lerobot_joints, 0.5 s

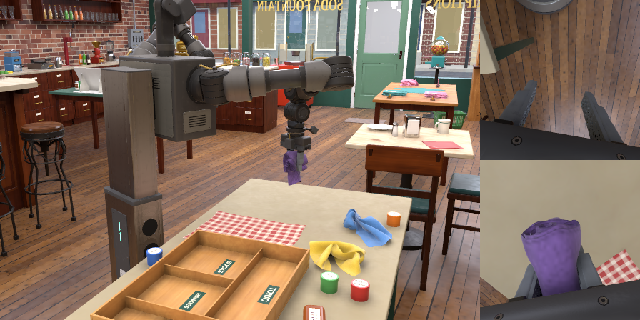R joints 102 50 -117 131 -72 -5 -12, 390 -319 160, -1 0 -100, 1 -100 0, 33. L joints 133 22 -146 132 -39 10 -173, 412 238 248, 0 0 -100, -7 100 0, 59. Torso joints 795. Base. Camera -918 -1442 657, 65 71 -26, 74 -68 0
{"right_j1.pos": 102.1, "right_j2.pos": 49.9, "right_j3.pos": -117.0, "right_j4.pos": 131.4, "right_j5.pos": -71.6, "right_j6.pos": -5.4, "right_j7.pos": -11.7, "right_grip.pos": 30, "left_j1.pos": 133.3, "left_j2.pos": 22.0, "left_j3.pos": -146.5, "left_j4.pos": 131.7, "left_j5.pos": -38.9, "left_j6.pos": 9.8, "left_j7.pos": -172.5, "left_grip.pos": 54, "t1.pos": 794.5, "forward.pos": 0.0, "left.pos": 0.0, "turn_left.pos": 0.0}

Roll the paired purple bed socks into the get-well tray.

{"right_j1.pos": 102.1, "right_j2.pos": 49.9, "right_j3.pos": -117.0, "right_j4.pos": 131.5, "right_j5.pos": -71.6, "right_j6.pos": -5.3, "right_j7.pos": -11.6, "right_grip.pos": 30, "left_j1.pos": 133.3, "left_j2.pos": 22.0, "left_j3.pos": -146.5, "left_j4.pos": 131.7, "left_j5.pos": -38.9, "left_j6.pos": 9.8, "left_j7.pos": -172.5, "left_grip.pos": 54, "t1.pos": 794.5, "forward.pos": 0.0, "left.pos": 0.0, "turn_left.pos": -3.5}
